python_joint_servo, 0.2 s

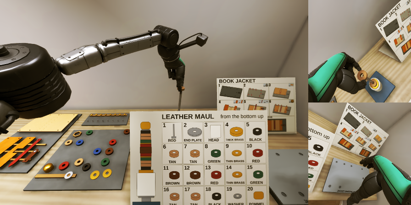R joints 88 110 -55 128 -92 78 -144, 379 -425 251, 0 0 -100, 97 -26 0, 96, tips 15 -12 123, 21 106 124, 4 106 125, -13 107 122, -28 104 102. L joints 118 6 -95 55 95 -64 37, 647 -74 274, -6 -16 -99, -96 29 1, 16, tips 14 -26 124, 15 -69 125, 7 -44 67, -10 -42 60, -21 -41 54. Torso joints 229. Base. Camera 158 6 466, 87 6 -49, 7 -100 -1
right.servo_j([1.541, 1.918, -0.956, 2.234, -1.613, 1.364, -2.511])
right.gripper.move(0.096)
right.move_thumb(0.015, -0.012, 0.123)
right.move_index(0.021, 0.106, 0.124)
right.move_middle(0.004, 0.106, 0.125)
right.move_ring(-0.013, 0.107, 0.122)
right.move_little(-0.028, 0.104, 0.102)
left.servo_j([2.060, 0.113, -1.659, 0.952, 1.656, -1.111, 0.650])
left.gripper.move(0.016)
left.move_thumb(0.014, -0.026, 0.124)
left.move_index(0.015, -0.069, 0.125)
left.move_middle(0.007, -0.044, 0.067)
left.move_ring(-0.010, -0.042, 0.060)
left.move_little(-0.021, -0.041, 0.054)
torso.move(0.229)
base.move(0.000, 0.000, 0.000)

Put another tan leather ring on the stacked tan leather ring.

left.servo_j([2.057, 0.109, -1.660, 0.951, 1.652, -1.108, 0.653])
left.gripper.move(0.000)
left.move_thumb(0.015, -0.030, 0.124)
left.move_index(0.016, -0.065, 0.125)
left.move_middle(0.007, -0.044, 0.068)
